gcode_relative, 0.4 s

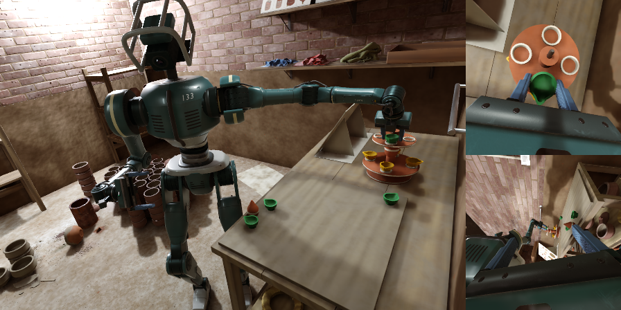R 234 -128 184, 19 98 11, 35 4 -93, 110. L 54 823 202, -36 29 -89, 61 79 2, 48. Base. Camera 1015 255 655, -90 -7 -43, -1 99 -13

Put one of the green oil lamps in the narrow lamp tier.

T2 G91 G1 X-0.2 Y-0.1 Z-0.3 A0.0 B0.0 C0.0 S63.1
